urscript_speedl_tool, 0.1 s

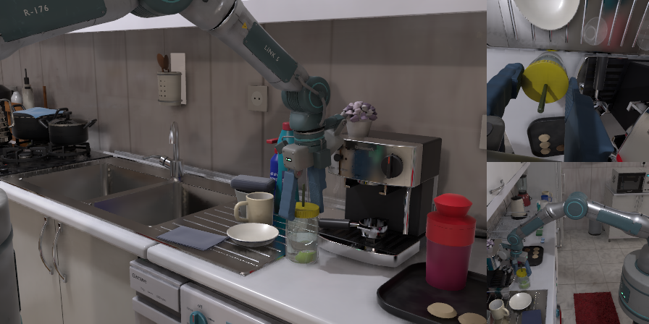R 156 325 1033, 12 99 8, 81 -15 56, 70. Camera 439, 0 21 98, 100 0 0

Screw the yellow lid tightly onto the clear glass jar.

speedl(in_tool([-0.049, -0.002, 0.020, 0.00, -0.26, 1.34]), a=5)
rq_move(108)
